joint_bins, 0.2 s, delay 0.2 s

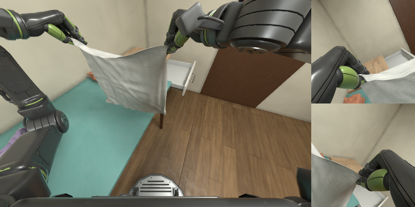R joints 115 45 -76 128 58 -69 77, 446 -40 1239, 49 34 -80, 77 25 58, 0, tips 15 40 126, 22 50 125, 4 48 126, -13 47 122, -27 49 109. L joints 61 29 9 109 58 -99 6, 518 269 1230, 48 -36 -80, -77 28 -58, 0, tips 13 -41 125, 20 -51 126, 3 -49 125, -13 -47 122, -28 -49 109. Torso joints 395. Base. Head 0 48. Camera 102 1 1362, 67 0 -74, 0 -100 0

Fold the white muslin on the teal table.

132 116 128 130 128 117 140 0 128 128 128 128 128 128 128 128 128 128 128 128 128 128 128 125 134 133 123 135 128 123 0 128 128 128 128 128 128 128 128 128 128 128 128 128 128 128 129 128 128 128 128 128
